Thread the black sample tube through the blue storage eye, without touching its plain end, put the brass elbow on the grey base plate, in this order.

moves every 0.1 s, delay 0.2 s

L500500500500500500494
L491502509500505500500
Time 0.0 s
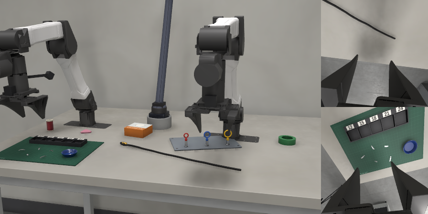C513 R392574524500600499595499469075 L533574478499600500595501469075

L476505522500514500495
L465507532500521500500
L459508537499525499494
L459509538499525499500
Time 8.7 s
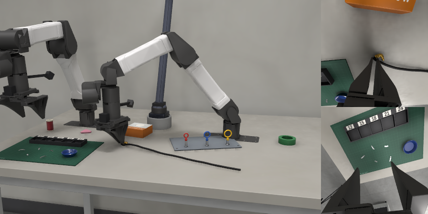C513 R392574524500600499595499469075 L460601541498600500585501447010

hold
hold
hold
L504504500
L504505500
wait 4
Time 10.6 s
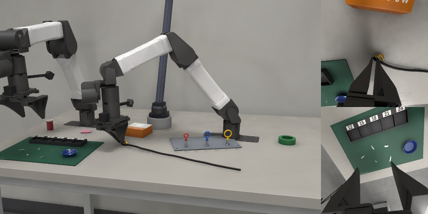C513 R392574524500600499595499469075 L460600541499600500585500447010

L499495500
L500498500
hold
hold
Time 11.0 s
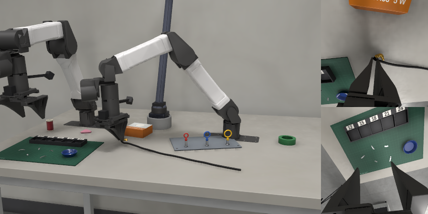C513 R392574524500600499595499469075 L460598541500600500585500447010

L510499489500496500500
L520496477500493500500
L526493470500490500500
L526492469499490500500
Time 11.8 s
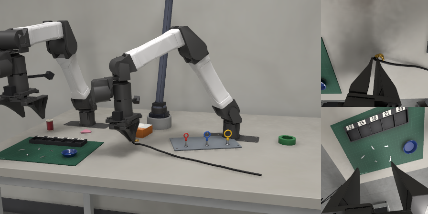C513 R392574524500600499595499469075 L472596528501600500592499461010

L531495467500488500500
L533494467500485500500
L536494466500483501500
L538494466500482501500
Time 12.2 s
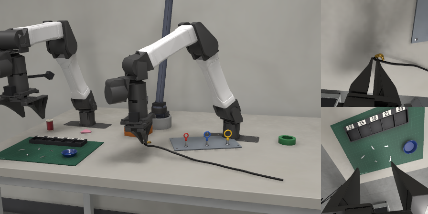C513 R392574524500600499595499469075 L484594516501600500597499476010

L539494468500481500500
L538494470500481500500
L537495474500481500500
L538497479500480500500
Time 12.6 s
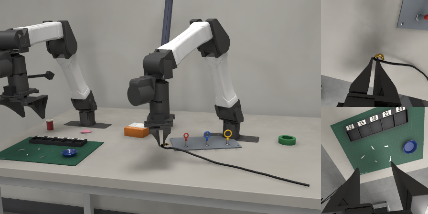C513 R392574524500600499595499469075 L498592504500600500600500498010

L538498485500479500500
L539499488500478501500
L537500492500477501500
L535500495500477501500
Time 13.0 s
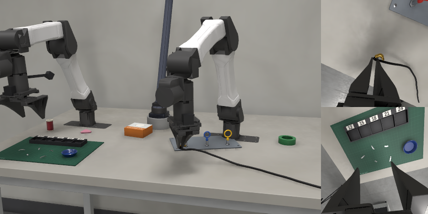C513 R392574524500600499595499469075 L512591496501600500597499524009

L532500500500477500500
L529500504500478500500
L525500510500478501500
L523499514500478501500
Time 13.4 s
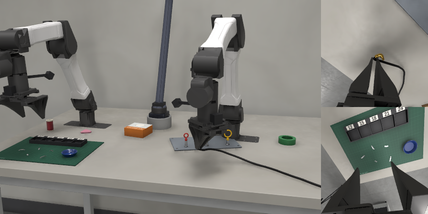C513 R392574524500600499595499469075 L526591495501600500585499553009

L521499516500477501500
L519500517500478500500
L517501519500477500500
L514501520500478501500
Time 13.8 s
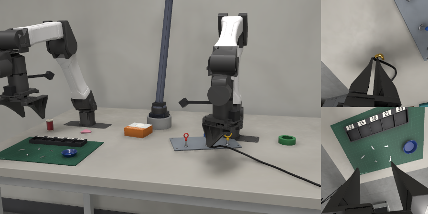C513 R392574524500600499595499469075 L535591501500600500566500575009

L510501520499478501500
L508502521499478500500
L506502522500477500500
L504502522500477500500
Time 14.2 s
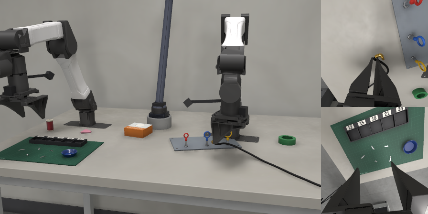C513 R392574524500600499595499469075 L539591508500600500546500589009

L503501522500478500500
L503501522500478500500
L502501522500478500500
L501502521500479500500
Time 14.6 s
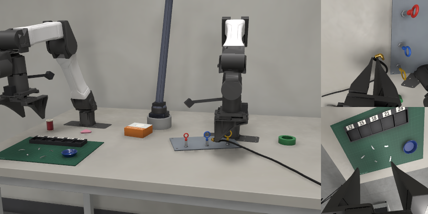C513 R392574524500600499595499469075 L540591517500600500516500599009

L501502515500486500500
hold
L500500503501498500500
L500500501
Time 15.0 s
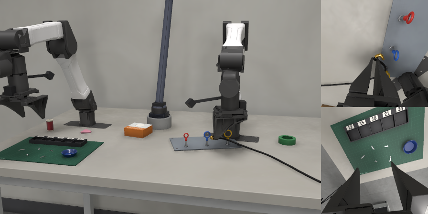C513 R392574524500600499595499469075 L540592522500600499497501600009

hold
L500500502
L496500507500501500500
L494501512500502500500
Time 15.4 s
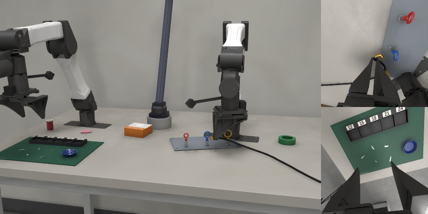C513 R392574524500600499595499469075 L540592522500600500496500600009

L494502513
L496502511
hold
hold
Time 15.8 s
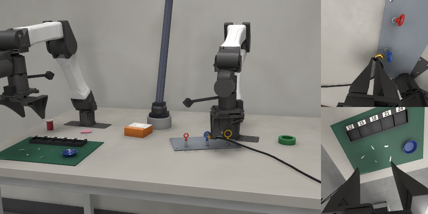C513 R392574524500600499595499469075 L538592525500600499498501600009

L500501502
hold
hold
L501500503501500500500
L500500505501501500500
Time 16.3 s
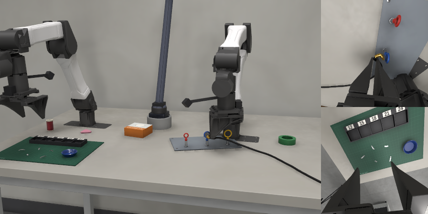C513 R392574524500600499595499469075 L538593526500600499498501600009

L500500507501502500500
L500501507501502500500
L501501507501503500500
L501501507501505499500
L501500507501510499500
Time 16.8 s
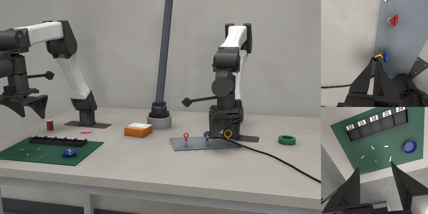C513 R392574524500600499595499469075 L538592527500600499500501600009

L502501506501514499500
L502501505501515499500
L501500503501514500500
L501500502501513500500
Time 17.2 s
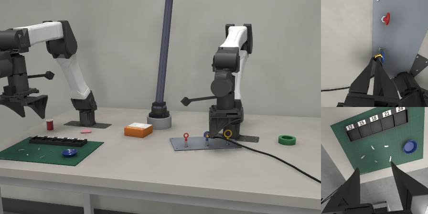C513 R392574524500600499595499469075 L538593529500600499513501599009

L500500502501512499500
L500500501500512499500
L500500501500512499500
L501500501500513500500
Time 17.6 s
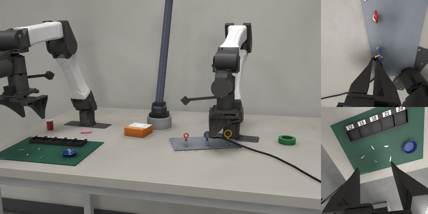C513 R392574524500600499595499469075 L538593529500600500527501596009

L501501501501512500500
L501501501501509499500
hold
hold
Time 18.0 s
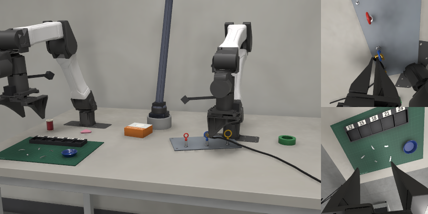C513 R392574524500600499595499469075 L537593529499600499541501591009

hold
L501500501500505499500
L500500500500509499500
L499500500500512499500
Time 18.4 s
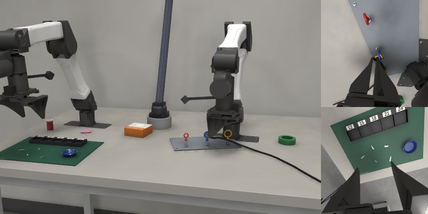C513 R392574524500600499595499469075 L537593529500600500544500590009

L499500500500513499500
L499500500500514500500
L499500500500514500500
L499500500500514500500
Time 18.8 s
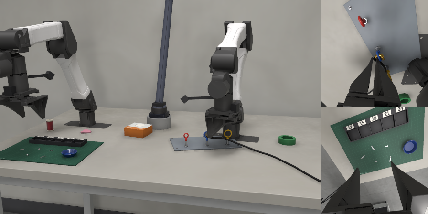C513 R392574524500600499595499469075 L537593529500600500555500584009

L499500499500513499500
L500500499500509499500
L500500499500505500500
hold
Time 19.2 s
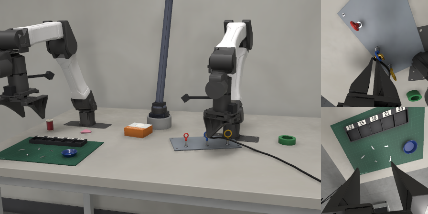C513 R392574524500600499595499469075 L536593529500600500568500573009

hold
hold
L500499499499500500510
L499499499499501500508
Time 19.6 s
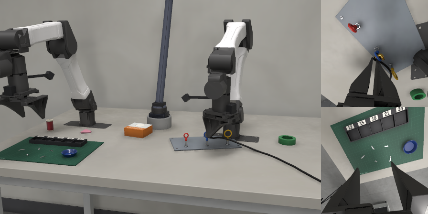C513 R392574524500600499595499469075 L536593529500600500571500571009

L499500499
L499500499
L500500499501500499500
hold
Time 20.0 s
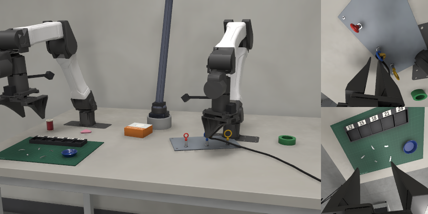C513 R392574524500600499595499469075 L535593529499600499571501570017

L501496499
L501493498500500500504
L501490498
L501488498500500499509
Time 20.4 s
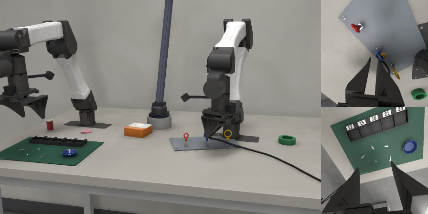C513 R392574524500600499595499469075 L535592528500600500571500571017

L500485497
L500484497
L501489498500500500500
hold
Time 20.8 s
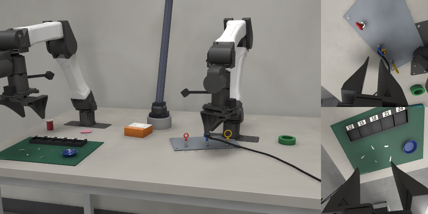C513 R392574524500600499595499469075 L535587527500600500571500570026

hold
L500499500
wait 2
L500497497500515500497
L499495494500531500496
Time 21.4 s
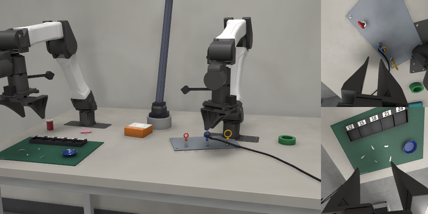C513 R392574524500600499595499469075 L535585527500600500571500570026

L499494492500541499500
L498494491500542499500
L497494492500542500500
L497495493500543500500
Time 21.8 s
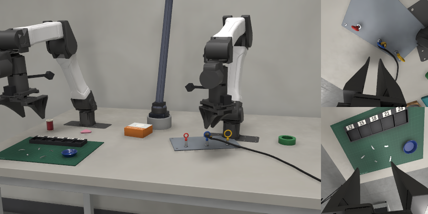C513 R392574524500600499595499469075 L535584524500600500594500533022

L497495495500543500500
L497496497500543500500
L497497498500543500500
L498497499500543500500
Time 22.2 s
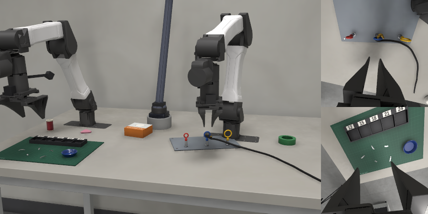C513 R392574524500600499595499469075 L534582522500600500599500486022

L498497500500542499500
L498498501501542500500
L498499503503542500500
L498500505505542501500
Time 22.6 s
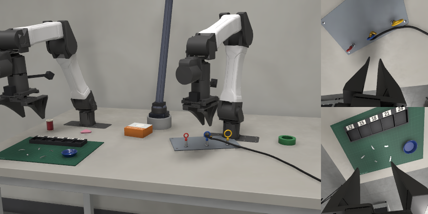C513 R392574524500600499595499469075 L533581522500600500573500432022

L498501507507542501500
L498501509508542502500
L499501510508542502500
L499502511508542501500
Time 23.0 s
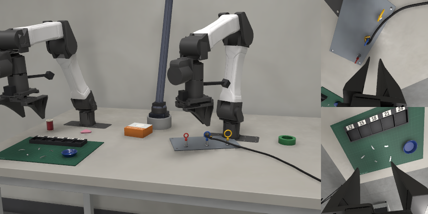C513 R392574524500600499595499469075 L532581524500600506534506406022

L499502512508542500500
L500503513509542499500
L501505515510541497500
L502507516510541494500
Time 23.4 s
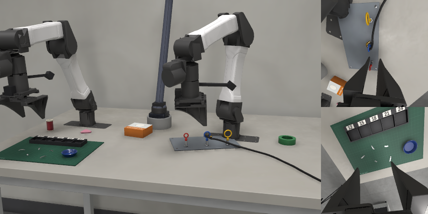C513 R392574524500600499595499469075 L531582528505599515481516403022

L503507517510541493500
L504508516509540492500
L505509514508538492500
L506510512507535492500
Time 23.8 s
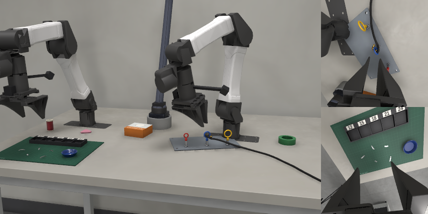C513 R392574524500600499595499469075 L532584533520596521437529428022

L506511511506531491500
L506512510504527491500
L507513509503524491500
L506514507502522492500
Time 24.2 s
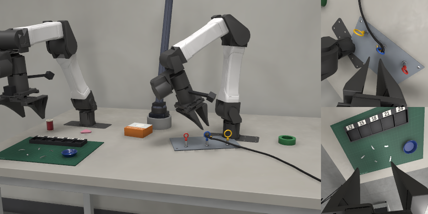C513 R392574524500600499595499469075 L533588538538591516417542463022

L504510504501515494500
hold
L500502499500503499500
hold
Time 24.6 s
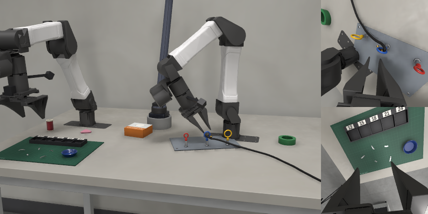C513 R392574524500600499595499469075 L535592541550586509415550485022

hold
L501505496500502501500
L502510493500504501500
L501511492
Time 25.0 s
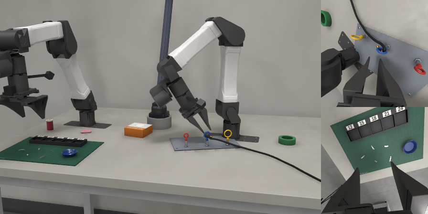C513 R392574524500600499595499469075 L536592541550586508415551486022

L499508492500503500500
L499505492
L500503493
L500502495
